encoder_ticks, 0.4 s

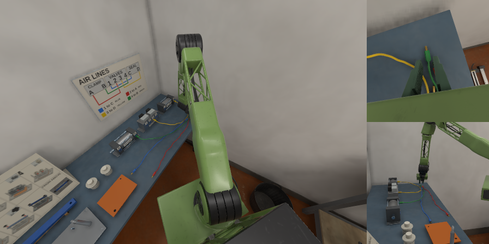R joints 13 56 116 51 -32 -10, 833 -280 40, 34 -50 -79, -82 -57 0, 24. Torso joints 805. Base. Head -23 47. Camera 13 164 877, 63 -27 -73, -39 -92 0
2196,2688,3367,2624,1683,1931,24,805,0,0,2048,1785,2579

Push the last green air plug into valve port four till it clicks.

2206,2720,3332,2624,1686,1927,24,805,0,0,2048,1786,2579
